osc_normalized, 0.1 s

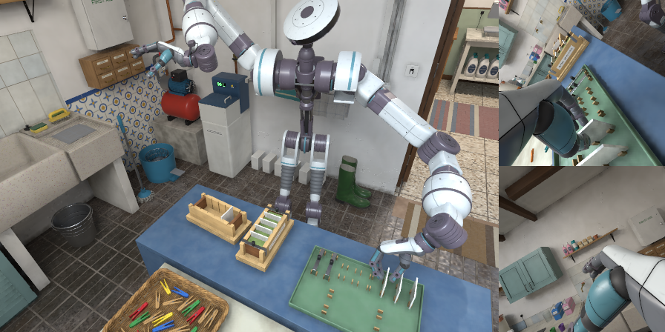R 473 -581 668, 68 -67 -30, -55 -73 39, 119, tips 21 -14 152, 30 130 154, 6 130 155. L 761 420 83, 36 -6 -93, 18 98 1, 16, tips 21 -40 153, 30 -75 154, 6 -77 154. Base. Camera 1494 212 1024, -76 -28 -58, -31 95 -5

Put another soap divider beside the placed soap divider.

[0.000, 0.000, 0.000, 0.000, 0.000, 0.000, -1.00, 0.000, 0.000, 0.000, 0.000, 0.000, 0.000, 0.000, 0.000, 0.000, 0.000, -0.002, -0.009, 0.000, 0.000, 0.000, 0.79, 0.007, -0.023, -0.006, 0.000, 0.000, 0.000, 0.000, 0.004, -0.006, 0.000, 0.000, 0.000]
